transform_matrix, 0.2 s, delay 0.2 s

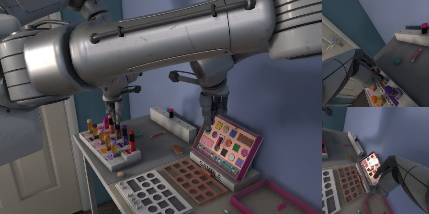R 524 -261 250, -1 0 -100, 92 39 -1, 14, tips 15 30 134, 16 72 136, 7 47 80, -11 43 71. L 517 177 120, 1 2 -100, -48 -88 -2, 9, tips 16 -37 134, 26 -61 135, 6 -64 135, -11 -46 60. Camera -79 -683 614, 64 66 -39, 71 -71 -3
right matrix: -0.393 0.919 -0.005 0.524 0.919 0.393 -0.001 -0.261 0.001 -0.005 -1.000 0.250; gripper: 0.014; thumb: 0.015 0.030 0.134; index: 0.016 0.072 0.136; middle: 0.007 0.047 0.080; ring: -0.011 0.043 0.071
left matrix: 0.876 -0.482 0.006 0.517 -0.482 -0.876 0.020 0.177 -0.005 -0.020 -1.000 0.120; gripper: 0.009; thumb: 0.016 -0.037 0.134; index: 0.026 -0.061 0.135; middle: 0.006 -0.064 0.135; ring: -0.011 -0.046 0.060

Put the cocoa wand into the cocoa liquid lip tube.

right matrix: -0.393 0.920 -0.005 0.524 0.920 0.393 -0.002 -0.260 0.000 -0.005 -1.000 0.250; gripper: 0.013; thumb: 0.015 0.029 0.134; index: 0.016 0.071 0.136
left matrix: 0.181 -0.983 0.018 0.515 -0.984 -0.181 0.003 0.178 0.000 -0.019 -1.000 0.118; gripper: 0.000; thumb: 0.013 -0.053 0.129; index: 0.024 -0.054 0.133; middle: 0.006 -0.056 0.132; ring: -0.011 -0.045 0.061
